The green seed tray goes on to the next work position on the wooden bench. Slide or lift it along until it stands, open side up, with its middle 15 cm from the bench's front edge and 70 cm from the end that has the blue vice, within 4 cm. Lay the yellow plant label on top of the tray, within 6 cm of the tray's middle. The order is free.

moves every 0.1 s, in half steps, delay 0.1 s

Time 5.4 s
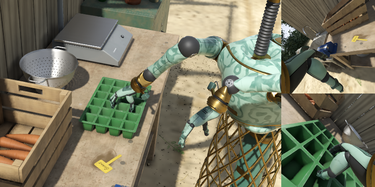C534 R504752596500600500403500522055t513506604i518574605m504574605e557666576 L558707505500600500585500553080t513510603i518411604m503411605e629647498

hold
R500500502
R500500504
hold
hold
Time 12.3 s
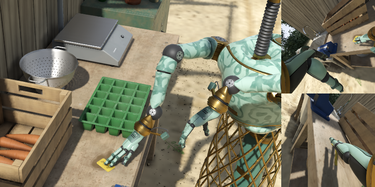C534 R513765538500600500415499447025t547587562i523620581m503630584e544678585 L558707504500600500585500553080t513510603i518411604m503411605e629647498

R527500531
R520492520m501499501
R511472511
R505456506m500499501
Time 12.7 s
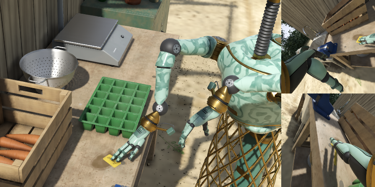C534 R517762542500600500415500447025t547587562i523620581m504629585e543673588 L558707505500600500585500553080t513510603i518411604m503411605e629647498

R502448504
R502456502
R502478504
R500494504
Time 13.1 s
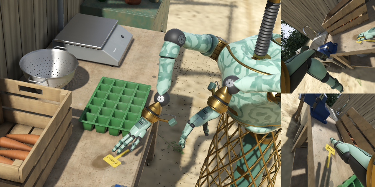C534 R517753542500600500415500447024t547587562i523620581m504629586e546666589 L558707504500600500585500553080t513510603i518411604m503411605e629647498

hold
hold
hold
hold
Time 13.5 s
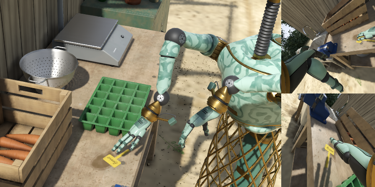C534 R517753542500600500415500447024t547587562i523620581m504629586e546665588 L558707504500600500585500553080t513510603i518411604m503411605e629647498

R505500506
hold
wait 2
Rt501499501i499499502
Rt514486508i497493508m499484513
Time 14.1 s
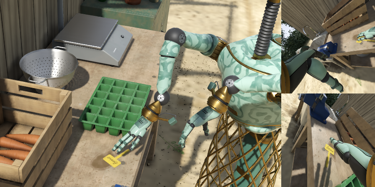C534 R517753543500600500415500447025t547587563i522620581m504629586e546665589 L558707504500600500585500553080t513510603i518411604m503411605e629647498

Rt518462524i493485514m499444519
Rt503438536i492478517m501416494
Rt469424535i494479514m502428463
Rt454438521i497482509m502463459
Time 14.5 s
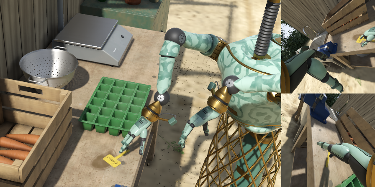C534 R517753543500600500415500447037t546519603i514597600m504540576e546665589 L558707504500600500585500553080t513510603i518411604m503411605e629647498

Rt459459505
Rt477479498i499495502
Rm500500498
Rt496496499
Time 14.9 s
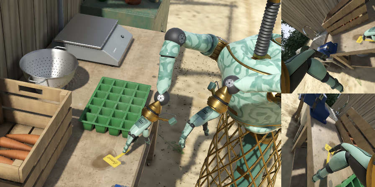C534 R517753543500600500415500447060t515490604i513590604m505537563e546665589 L558707504500600500585500553080t513510603i518411604m503411605e629647498

hold
hold
R490502499500496500500t499507501i500493501
R475504494500490500500t499511499i500488497
R463504492500484500500t499513494i500485491
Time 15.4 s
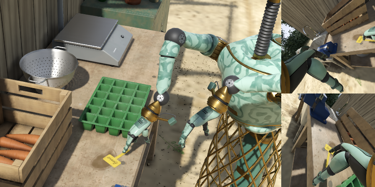C534 R515753542500600500417500445056t513492604i513585605m505537563e545667588 L558707504500600500585500553080t513510603i518411604m503411605e629647498

R455506491500480500500i500488487
R444508488500478500500i500497494
R438510484500478500500t497498492i500498495
R444510480498482502500
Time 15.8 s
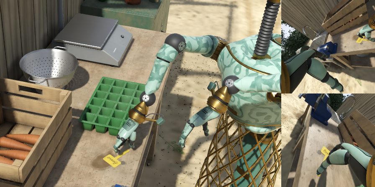C534 R502756539501600501427501432033t514508604i513571594m505537563e549674580 L558707505500600500585500553080t513510603i518411604m503411605e629647498

R456514480498490502500t499499489
R471526491t499501493
R486532499t500500499i500499499
R496526504t500503501i500496500m500500498
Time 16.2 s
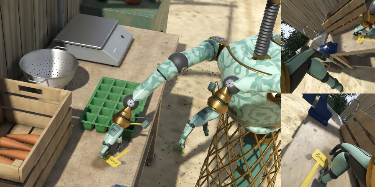C534 R494760535500600500431501428033t513508593i513569591m505537563e549688577 L558707504500600500585500553080t513510603i518411604m503411605e629647498

R501518506t500502498i500501500m500500499
R505510506t500501498i500501501
Rt500502497i500502500m500500501
Rt500502498
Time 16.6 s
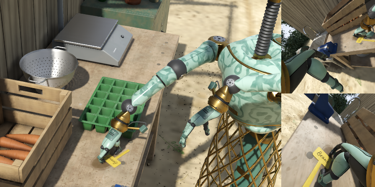C534 R494763535500600500430500428032t512509591i513569592m505537562e549691578 L559707505500600500585500553080t513510603i518411604m503411605e629647498

Rt499501499
Rt500503499i500496500
R503504506t501505500i500495501
hold
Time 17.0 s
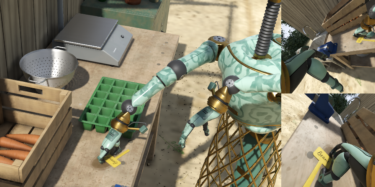C534 R494763535500600500430500428027t512512590i513567591m505537563e549692578 L558707504500600500585500553080t513510603i518411604m503411605e629648498

Rt501504500i500495500
Rt501503500i501495500
hold
Rt500502500i500496501
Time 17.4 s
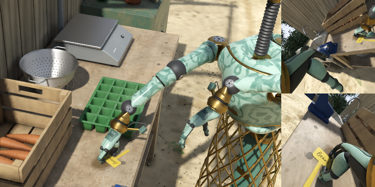C534 R493763535500600500430500428021t513516590i514562591m505537563e549691578 L558707504500600500585500553080t513510603i518411604m503411605e629647498

R505502508t500502500i500496501
Rt500502500i500496501
Rt500499500i500499500
Rt500502499i500498499m500500499
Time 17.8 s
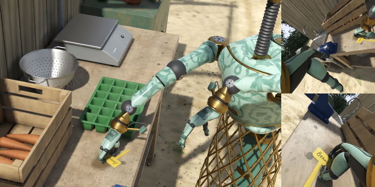C534 R493763534500600500430500428019t513516590i514560591m505537561e549692578 L558707504500600500585500553080t513510603i518411604m503411605e629647498

Rt501505499i501495499m500500497
Ri501495499
Rt500506499i501493499m500500497
Rm500500497
R505498508
R505494508
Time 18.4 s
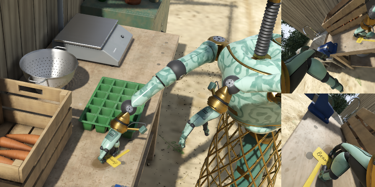C534 R493763534500600500430500428019t514517591i514560591m505537558e549691578 L558707504500600500585500553080t513510603i518411604m503411605e629647498

R505488508i501493498m500500497
R505480508
R507472507
R507468507m500500498
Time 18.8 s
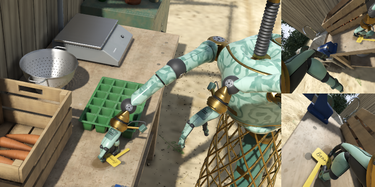C534 R493760535500600500430500428019t514517591i514560592m505537555e549687577 L558707504500600500585500553080t513510603i518411604m503411605e629647498

R507466507
R505470508
R505482506m500501499
hold
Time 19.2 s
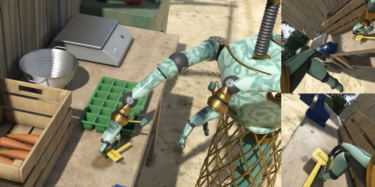C534 R494753535500600500430500428019t514517591i514560592m505537553e550682577 L558707504500600500585500553080t513510603i518411604m503411605e629647498

hold
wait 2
R505498508
R507498509
hold
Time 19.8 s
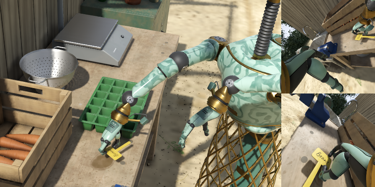C534 R494753535500600500430500428020t514517591i514560592m505538553e550681577 L558707504500600500585500553080t513510603i518411604m503411605e629647498

hold
hold
R503480510
R504460516
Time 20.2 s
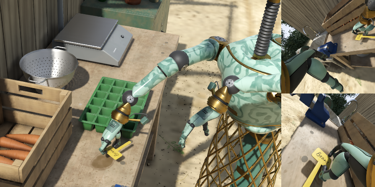C534 R494752535500600500430500428020t514517591i514560592m505538553e550680577 L558707504500600500585500553080t513510603i518411604m503411605e629647498

R501450532
R501450550e498452518
R499458564e495454527
R498470575
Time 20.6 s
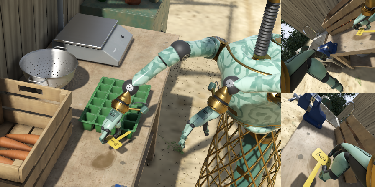C534 R493741544500600500430500428020t514517591i514560592m505538553e550667582 L558707504500600500585500553080t513510603i518411604m503411605e629647498

R496482583
R497490587
R497496591
R497498593
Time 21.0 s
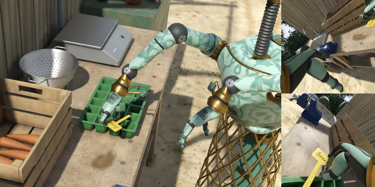C534 R492738563500600499430499428020t514517591i514560592m505538553e545659596 L558707505500600500585500553080t513510603i518411604m503411605e629647498

R498500595
R496502595e487498554
R495506593
R497512589
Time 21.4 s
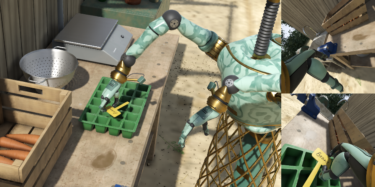C534 R490739583500600499430499428020t514517591i514560592m505538553e543657612 L558707505500600500585500553080t513510603i518411604m503411605e629647498

R498518581
R497526573
R500532554
R502534536
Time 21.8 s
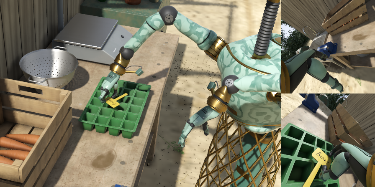C534 R489744598500600499430500428020t514517591i514560592m505538553e540661623 L558707505500600500585500553080t513510603i518411604m503411605e629648498

R502530520
R503522508
R504510500
hold
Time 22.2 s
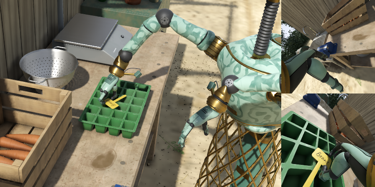C534 R489750602500600500430500428020t514517591i514560592m505538553e539665626 L558707505500600500585500553080t513510603i518411604m503411605e629648498

hold
hold
R504500502
Rt500505498i501494498
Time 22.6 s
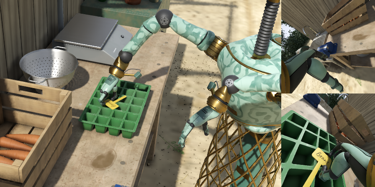C534 R489750602500600500430500428020t514517591i514560592m505538553e539665626 L558707505500600500585500553080t513510603i518411604m503411605e629648498

R504498500t500502499i500498499
R504496498t500499500i500501500
Rt500497500i500502500
R506494499t500496500i500504500
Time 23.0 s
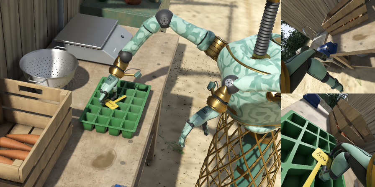C534 R489749601500600500430500428022t513515591i514561592m505538553e539665625 L558707505500600500585500553080t513510603i518411604m503411605e629648498

R506480499t499492501i499510501m500499503
R504464500t499489506i499512506m500499506
R504446502m500498506
R509430505i500506504m500500505e521456470
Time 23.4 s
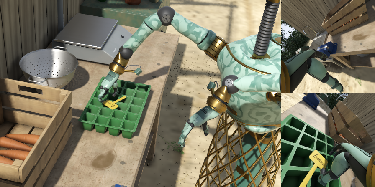C534 R489742602500600500430500428037t513505596i513573597m505536558e541659624 L558707505500600500585500553080t513510603i518411604m503411605e629648498

R520416514m500500504
R529410525t500499501
R538420536
R543438544
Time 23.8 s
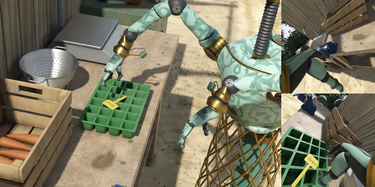C534 R495722608499600500430499428040t512503598i513576598m505536562e551646622 L558707505500600500585500553080t513510603i518411604m503411605e629647498

R538456538
R529470529
R518484514
hold
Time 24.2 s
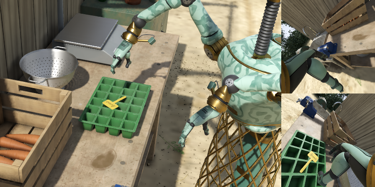C534 R500717614500600500430499428040t512503598i513576598m505536562e558641625 L558707505500600500585500553080t513510603i518411604m503411605e629647498

hold
hold
hold
hold
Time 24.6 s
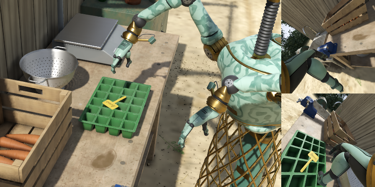C534 R500717613500600500430500428040t512503598i513576598m505536562e558641625 L558707505500600500585500553080t513510603i518411604m503411605e629647498

hold
R504498496
hold
R502500496
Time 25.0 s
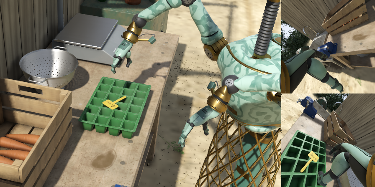C534 R500716613500600500430500428040t512503598i513576598m505536562e558641624 L558707505500600500585500553080t513510603i518411604m503411605e629647498

hold
hold
hold
hold
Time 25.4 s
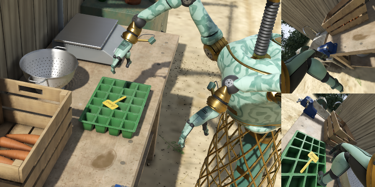C534 R500717613500600500430500428040t512503598i513576598m505536562e558641624 L558707505500600500585500553080t513510603i518411604m503411605e629647498

hold
hold
hold
hold
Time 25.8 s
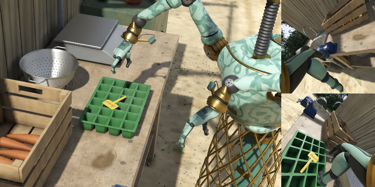C534 R500717613500600500430500428040t512503598i513576598m505536562e558641624 L558707505500600500585500553080t513510603i518411604m503411605e629647498

hold
hold
hold
hold
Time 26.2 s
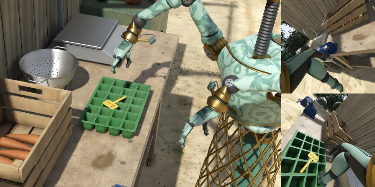C534 R500717613500600500430500428040t512503598i513576598m505536562e558641624 L558707505500600500585500553080t513510603i518411604m503411605e629647498

done
